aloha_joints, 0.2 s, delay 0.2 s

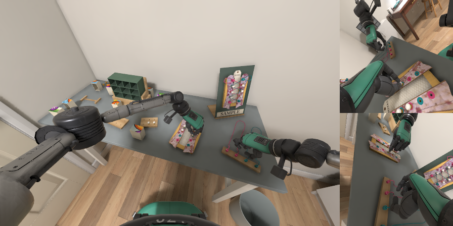R joints 74 102 -104 129 62 -22 2, 350 -327 48, 9 -7 -99, 82 57 3, 7, tips 17 31 107, 18 63 107, 6 43 74, -10 40 66, -21 39 59. L joints 72 9 -86 65 106 -61 -76, 453 -122 42, 6 -9 -99, 48 88 -5, 0, tips 15 -38 124, 16 -53 126, 6 -44 72, -10 -41 63, -21 -40 57. Torso joints 282. Base. Head 0 41. Camera 121 0 537, 69 0 -72, 0 -100 0
[1.263, 0.149, -1.497, 1.132, 1.858, -1.071, -1.321, 0.00, 0.015, -0.038, 0.124, 0.016, -0.053, 0.126, 0.006, -0.044, 0.072, -0.010, -0.041, 0.063, -0.021, -0.040, 0.057, 1.292, 1.779, -1.812, 2.260, 1.079, -0.387, 0.028, 0.07, 0.017, 0.031, 0.107, 0.018, 0.063, 0.107, 0.006, 0.043, 0.074, -0.010, 0.040, 0.066, -0.021, 0.039, 0.059, 0.282, 0.000, 0.000, 0.000, 0.000, 0.720]

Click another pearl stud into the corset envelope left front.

[1.273, 0.238, -1.468, 1.209, 1.857, -1.088, -1.316, 0.10, 0.015, -0.029, 0.124, 0.015, -0.064, 0.125, 0.007, -0.044, 0.073, -0.010, -0.041, 0.065, -0.021, -0.039, 0.060, 1.292, 1.778, -1.812, 2.260, 1.078, -0.388, 0.030, 0.07, 0.017, 0.031, 0.106, 0.018, 0.063, 0.108, 0.006, 0.043, 0.074, -0.010, 0.040, 0.065, -0.021, 0.039, 0.060, 0.282, 0.000, 0.000, 0.000, -0.001, 0.719]
